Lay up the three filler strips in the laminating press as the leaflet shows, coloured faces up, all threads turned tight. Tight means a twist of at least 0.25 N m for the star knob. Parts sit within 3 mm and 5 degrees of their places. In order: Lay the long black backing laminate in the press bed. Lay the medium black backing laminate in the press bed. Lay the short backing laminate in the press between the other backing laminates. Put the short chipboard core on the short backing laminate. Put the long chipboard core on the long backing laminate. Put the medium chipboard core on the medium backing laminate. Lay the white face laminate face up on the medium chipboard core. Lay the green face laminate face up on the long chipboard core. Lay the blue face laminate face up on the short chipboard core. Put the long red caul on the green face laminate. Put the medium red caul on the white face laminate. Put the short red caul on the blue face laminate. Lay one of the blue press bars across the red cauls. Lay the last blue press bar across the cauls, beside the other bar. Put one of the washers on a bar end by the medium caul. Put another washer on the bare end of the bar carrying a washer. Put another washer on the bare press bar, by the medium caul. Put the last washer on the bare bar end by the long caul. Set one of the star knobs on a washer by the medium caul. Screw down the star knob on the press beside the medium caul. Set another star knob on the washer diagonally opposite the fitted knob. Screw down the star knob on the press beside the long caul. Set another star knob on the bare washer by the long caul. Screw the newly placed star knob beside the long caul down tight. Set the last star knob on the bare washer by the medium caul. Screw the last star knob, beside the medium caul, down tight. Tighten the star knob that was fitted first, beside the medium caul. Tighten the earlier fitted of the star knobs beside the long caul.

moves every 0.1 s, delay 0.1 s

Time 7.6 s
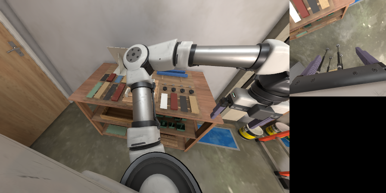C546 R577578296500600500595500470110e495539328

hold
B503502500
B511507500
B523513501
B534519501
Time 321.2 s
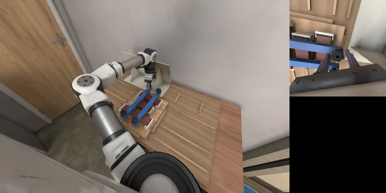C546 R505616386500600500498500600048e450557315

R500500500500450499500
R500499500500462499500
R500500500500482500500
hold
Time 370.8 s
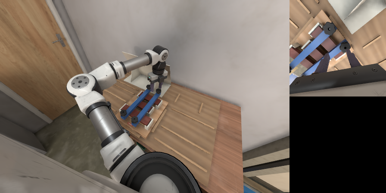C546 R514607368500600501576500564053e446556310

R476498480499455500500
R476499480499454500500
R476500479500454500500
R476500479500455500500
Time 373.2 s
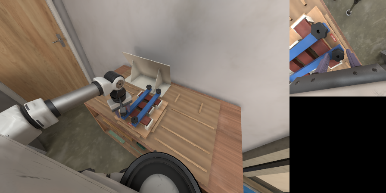C546 R468617328500600500420501441053e420550253

hold
R500500500500500500475
hold
hold
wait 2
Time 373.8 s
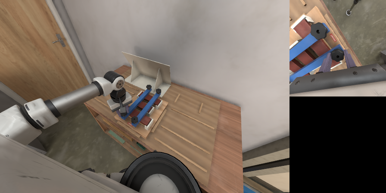C546 R468617328500600500420500441037e420550253

hold
R500500501500504500500
R500500501500523500500
R500500501500544500500
R500500501500553500500
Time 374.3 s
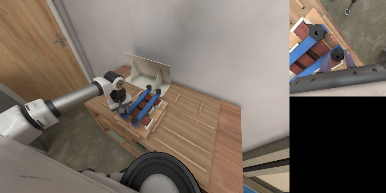C546 R468617328500600500408500461037e419553253

R500500501500555500500
R500500501500556500500
R500500501500556500500
R499500501500555500500
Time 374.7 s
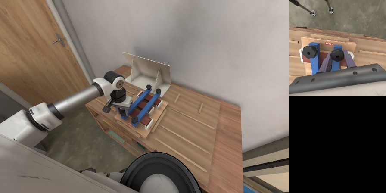C546 R468617328500600500409500541037e418560254

R499500501500553500500
R499500501501541500500
R499500501501529500500
R499500501500523500500
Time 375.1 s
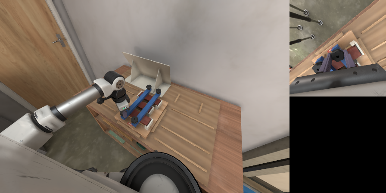C546 R468617328500600500455500589037e417564255

R499500501500521500500
R499500501500521500500
R499500501500521500500
R499500501500521500500
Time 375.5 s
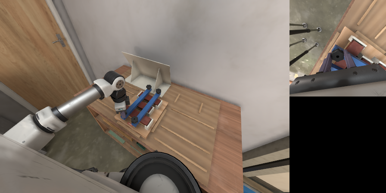C546 R468617328500600500485500599037e417566255

R499500501500522500500
R499500501500522500500
R499500501500521500500
R499500501500521500500
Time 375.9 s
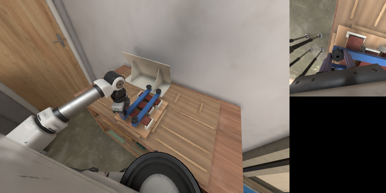C546 R468617328500600500516500599037e416568256

R499500501501521500500
R499500501501516500500
R499500501500511500500
R499500501500509500500
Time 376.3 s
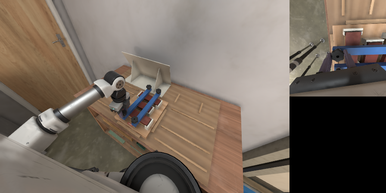C546 R468617328500600500540500592037e416570256

R499500501500508500500
R499500501500508500500
R499500501500508500500
R499500501501508500500
